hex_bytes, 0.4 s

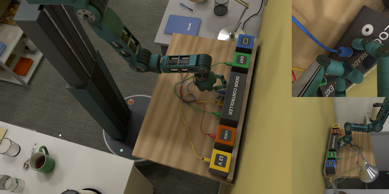R 164 1161 579, 59 80 -14, 77 -60 -19, 47, tips 0 30 107, 29 17 152, -28 16 152. Base. Camera 1207, -14 89 44, 99 16 0

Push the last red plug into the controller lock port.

82182F6DC7BD899753AE0800800800800800800800800800800800800
